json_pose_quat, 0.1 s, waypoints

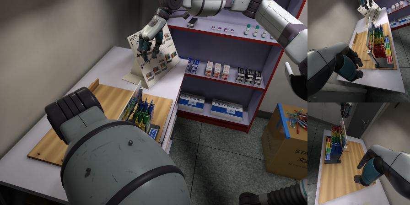R 714 -289 273, 0 0 -100, 56 83 0, 14, tips 21 34 153, 23 82 155, 9 55 93. L 722 262 244, 1 1 -100, -50 87 0, 14, tips 22 -41 154, 33 -75 155, 9 -75 154. Base. Camera 482 660 756, 16 -78 -60, -96 -26 8
{"right": {"position": [0.714, -0.289, 0.273], "rotation": [0.001, -0.296, -0.955, 0.001], "gripper": 0.014, "thumb": [0.021, 0.034, 0.153], "index": [0.023, 0.082, 0.155], "middle": [0.009, 0.055, 0.093]}, "left": {"position": [0.722, 0.262, 0.244], "rotation": [0.007, -0.258, 0.966, 0.003], "gripper": 0.014, "thumb": [0.022, -0.041, 0.154], "index": [0.033, -0.075, 0.155], "middle": [0.009, -0.075, 0.154]}, "base": [0.000, 0.000, 0.000]}

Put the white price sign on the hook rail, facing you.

{"done": true}
